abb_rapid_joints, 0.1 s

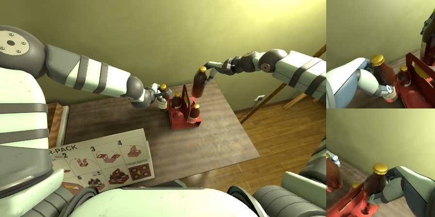R joints 116 51 55 91 25 -22 -41, 577 -181 290, -16 52 -84, 96 29 0, 55, tips 12 6 106, 18 75 108, 3 73 105, -11 73 102. L joints 123 13 49 118 38 32 33, 513 1 240, 15 -51 -85, -96 -28 0, 54, tips 13 -10 104, 17 -77 106, 3 -77 105, -11 -72 102. Torso joints 796. Base. Head 0 57. Camera 128 -1 736, 54 0 -84, 0 -100 0
T_ROB_R: MoveAbsJ [116.2,51.2,54.7,91.0,24.7,-22.2,-41.4], vmax, fine, tool0;
T_ROB_R: g_MoveTo 54.6;
T_ROB_R: Set_thumb [11.6,6.5,106.1];
T_ROB_R: Set_index [17.7,74.9,107.6];
T_ROB_R: Set_middle [2.6,72.5,105.5];
T_ROB_R: Set_ring [-10.5,72.6,102.4];
T_ROB_L: MoveAbsJ [122.8,13.4,48.7,117.5,37.9,32.1,33.5], vmax, fine, tool0;
T_ROB_L: g_MoveTo 54.5;
T_ROB_L: Set_thumb [13.0,-10.2,104.4];
T_ROB_L: Set_index [16.9,-77.5,105.7];
T_ROB_L: Set_middle [3.0,-77.1,105.1];
T_ROB_L: Set_ring [-10.9,-72.2,102.2];
Set_torso [796.3];
Set_base [0.0,0.0,0.0];
Set_head [-0.1,57.2];

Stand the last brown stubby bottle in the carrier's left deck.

T_ROB_R: MoveAbsJ [112.7,51.1,53.8,91.1,21.4,-20.0,-42.6], vmax, fine, tool0;
T_ROB_R: g_MoveTo 39.8;
T_ROB_R: Set_thumb [13.1,23.5,105.2];
T_ROB_R: Set_index [17.2,69.4,107.8];
T_ROB_R: Set_middle [3.3,61.8,103.6];
T_ROB_R: Set_ring [-10.6,73.2,102.4];
T_ROB_L: MoveAbsJ [120.2,-1.2,53.8,113.4,52.3,33.1,55.4], vmax, fine, tool0;
T_ROB_L: g_MoveTo 39.8;
T_ROB_L: Set_thumb [15.0,-33.9,99.4];
T_ROB_L: Set_index [17.4,-64.3,106.1];
T_ROB_L: Set_middle [3.4,-67.4,104.3];
T_ROB_L: Set_ring [-10.5,-70.8,102.1];
Set_base [0.0,-0.1,0.0];
